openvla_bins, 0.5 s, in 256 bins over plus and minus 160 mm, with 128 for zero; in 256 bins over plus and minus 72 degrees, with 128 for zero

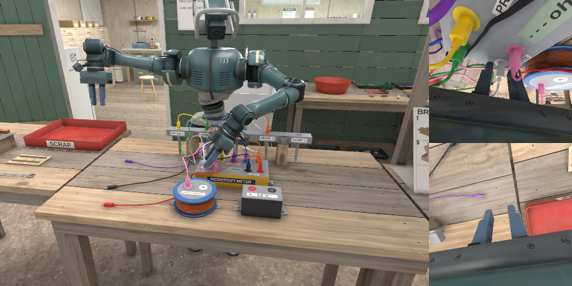R -462 -161 1087, -2 97 24, -99 -5 14, 26. L -25 66 989, -58 77 26, 12 40 -91, 26. Base. Camera 539, 0 -92 -40

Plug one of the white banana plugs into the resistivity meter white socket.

128 128 128 128 128 128 60 171 63 102 129 136 128 60 128 128 128
